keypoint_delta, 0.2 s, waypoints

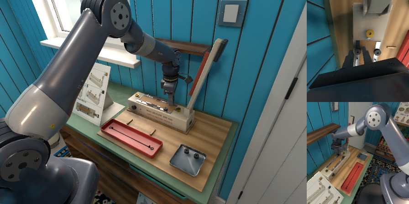R 59 497 684, 2 100 3, -26 3 -97, 28. Base. Camera 600, -3 59 81, 100 6 0

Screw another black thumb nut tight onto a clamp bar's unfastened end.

R500498499501499501501499501
